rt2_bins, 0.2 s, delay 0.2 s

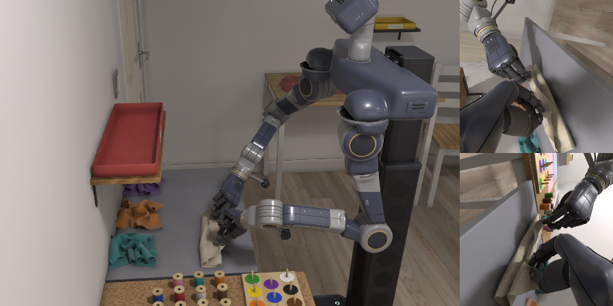R 437 -44 56, 71 3 -71, -1 100 4, 0, tips 16 43 121, 23 56 124, 6 55 123, -10 43 56, -22 42 51. L 425 103 61, 64 -3 -77, 0 100 -4, 0, tips 16 -46 122, 24 -57 125, 6 -51 123, -10 -43 56, -22 -42 51. Base. Camera 508 1289 942, -8 -89 -44, -100 9 0

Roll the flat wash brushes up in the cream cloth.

0 126 128 127 129 111 135 255 128 128 128 128 128 128 128 128 128 128 128 128 128 128 128 126 128 125 128 125 128 255 128 128 128 128 128 128 128 128 128 128 128 128 128 128 128 128 128 128
